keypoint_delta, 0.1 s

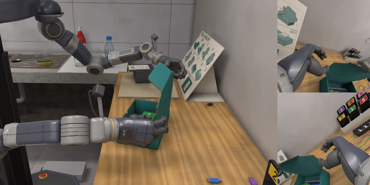R 52 370 647, 49 24 84, 86 0 -51, 28, tips 15 25 124, 23 69 125, 7 68 125, -10 40 66, -21 39 59. L 160 368 1025, -1 31 -95, -100 1 1, 28, tips 15 -26 124, 24 -68 126, 7 -69 126, -10 -40 66, -21 -39 60. Base. Camera 1335, 1 40 92, 100 -1 0

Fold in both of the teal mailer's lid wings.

R500500502504500498496500503t500501500i500498500m500497500r500500500l500500500 L499500498505500500496500500t500498501i500503500m499503500r500500500l501500499 B500500500
